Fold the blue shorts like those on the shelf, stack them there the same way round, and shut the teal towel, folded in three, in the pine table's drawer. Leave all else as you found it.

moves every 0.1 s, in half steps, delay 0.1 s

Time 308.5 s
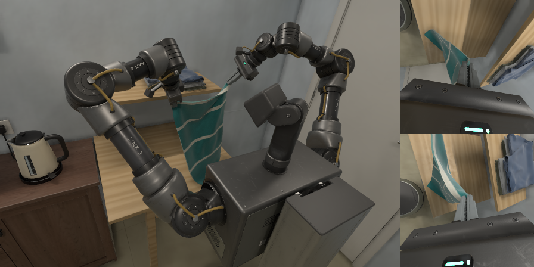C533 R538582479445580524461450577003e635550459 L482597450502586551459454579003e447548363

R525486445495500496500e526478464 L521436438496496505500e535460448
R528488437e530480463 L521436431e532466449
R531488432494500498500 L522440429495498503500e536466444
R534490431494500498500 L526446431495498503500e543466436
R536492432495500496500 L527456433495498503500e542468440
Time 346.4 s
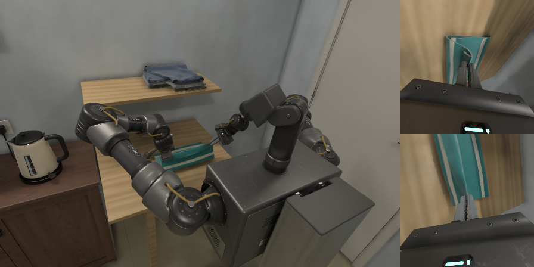C533 R528678499444579526459446574004e627612493 L470678466497582557460447575005e428593392

R482514538514500509500 L482514538515500507500
R482518538516500509500 L482520538515500507500
R482522538515500507500 L482522538515498507500
R483524535515500507500 L483524535515498507500e499530510
R484526533515500507500 L486524533515500507500
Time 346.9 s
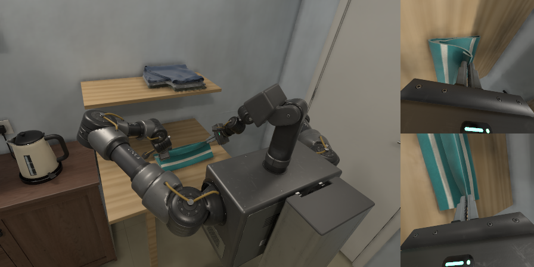C533 R523682508439572534462436567004e626620494 L465682475492575566464436568005e428600395

R486528531514502509500 L485526529515500507500
R487528529512500508500 L485530527513500506500
R488534526511500505500 L486534525511500505500
R488536524511500505500 L488536526509500505500
R489536522509500505500 L491536522509500505500
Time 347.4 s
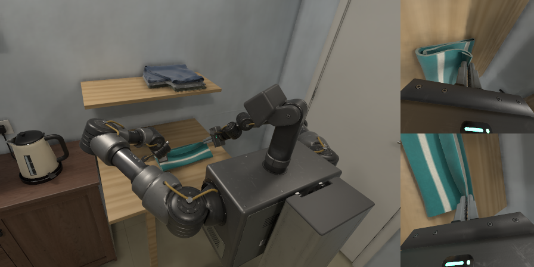C533 R520689515436565541466428561004e626629493 L461689482488567573467428561005e427609396

R492534519509500505500 L492534519509500505500
R495528515507500504500 L494528513508500502500
R497522510505500504500 L495522509506500502500
hold
hold
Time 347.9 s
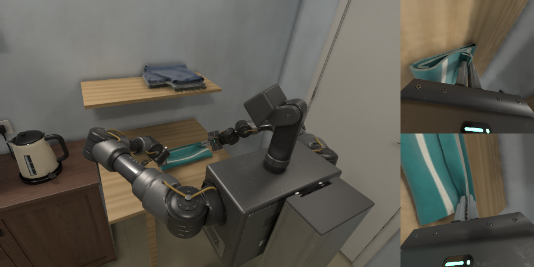C533 R518696519433560544468424557004e626635493 L459696486487563577469424557005e426617397

R500500500502500501500 L500500500
hold
hold
hold
R497494501500500500514 L499494504500500500511e504488501
